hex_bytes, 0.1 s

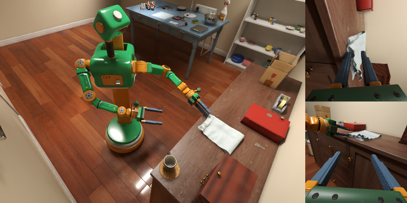R 80 724 563, 99 11 -6, -6 0 -100, 80. L 373 724 605, 63 26 -73, 17 -97 -19, 25. Camera 1554, 3 72 69, 100 -5 0

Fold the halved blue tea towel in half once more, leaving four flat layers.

8008008008008008000007F6805826800800800B04
